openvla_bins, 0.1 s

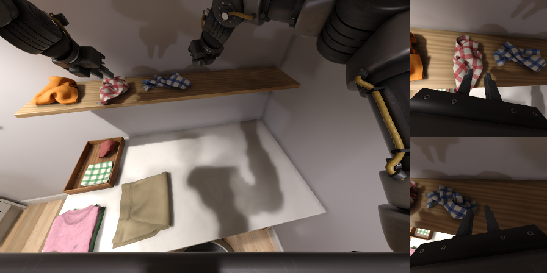R -29 -300 564, -34 2 94, 87 -37 32, 26. L -356 -220 485, 1 0 100, 100 1 -1, 26. Base. Head 0 48. Camera 1523, 0 -67 -74

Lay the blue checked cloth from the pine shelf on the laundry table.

128 128 128 128 128 128 60 130 127 129 127 127 126 61 128 128 128 128 128
